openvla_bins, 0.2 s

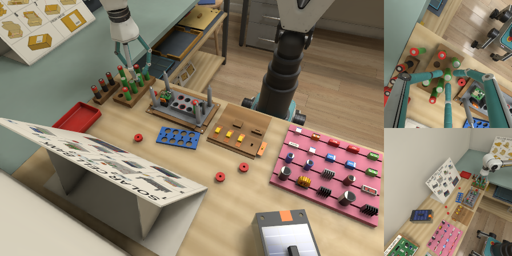R -188 -187 812, 7 60 79, 89 32 -32, 29, tips 0 -21 200, 18 10 199, -18 11 200. Base. Camera 1409, -7 -60 -79

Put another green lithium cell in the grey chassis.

128 128 128 128 128 128 42 128 128 128 128 128 128 128 128 128 128 128 128
